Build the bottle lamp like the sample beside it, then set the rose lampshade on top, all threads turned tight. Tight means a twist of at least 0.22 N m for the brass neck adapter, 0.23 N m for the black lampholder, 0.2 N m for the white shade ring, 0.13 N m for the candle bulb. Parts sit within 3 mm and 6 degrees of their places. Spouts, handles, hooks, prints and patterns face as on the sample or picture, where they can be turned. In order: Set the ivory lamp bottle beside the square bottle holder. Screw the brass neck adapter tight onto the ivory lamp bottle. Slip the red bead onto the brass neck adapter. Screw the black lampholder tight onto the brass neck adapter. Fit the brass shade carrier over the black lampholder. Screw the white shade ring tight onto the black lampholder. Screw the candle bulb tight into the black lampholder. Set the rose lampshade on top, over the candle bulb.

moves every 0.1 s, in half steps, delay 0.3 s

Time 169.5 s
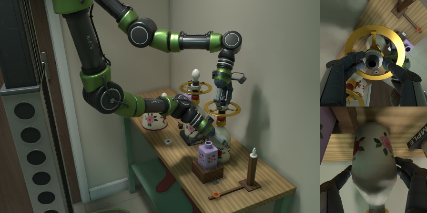C527 R552676522559574533452500588084t500449645i512551646m488551647e448599471 L553635523505600504424507436035t500526645i512474646m488474646e479567553

L493498503500644500500
L493498503502644500500
L493498503502644500500
L498498502504644503500
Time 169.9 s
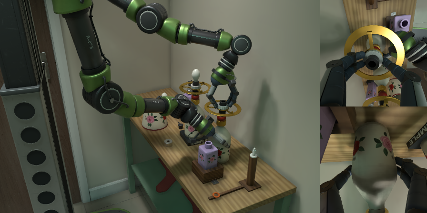C527 R552676522559574533452499588084t500450645i512551646m488551647e448599471 L553635523506600500400506497035t500526645i512474646m488474646e488553547

L498498502504642503500t500484495i500514496
L498498502502642500500
L498498502502642500500
L498498502502644498500
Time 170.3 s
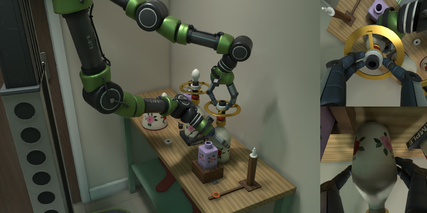C527 R552676522559574533452499588084t500450645i512551646m488551647e448599471 L553635523504600495433506574035t500526645i512474646m488474646e486553542

L498498502502644498500
L498498502502644498500
L498498500502642498500
L498498500502636498500
